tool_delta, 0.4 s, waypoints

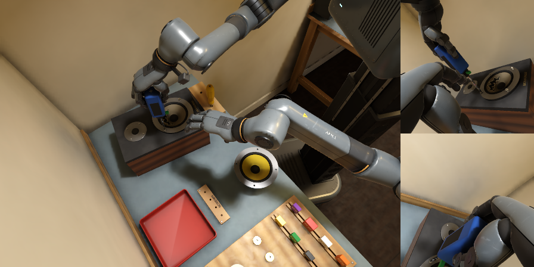R -189 592 442, -2 100 0, -99 -1 -16, 36, tips 17 20 123, 26 72 125, 6 73 124, -14 65 121. L -26 651 366, -31 94 17, 85 35 -40, 96, tips 17 13 122, 29 -106 123, 6 -107 125, -18 -107 121. Base. Camera 928, -7 87 48, 100 9 0

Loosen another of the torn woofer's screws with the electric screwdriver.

R495499490502500500486t504531490i498479494m500488496r500500500 L499499502500500500500t500500500m500500500r500500500 B500500500
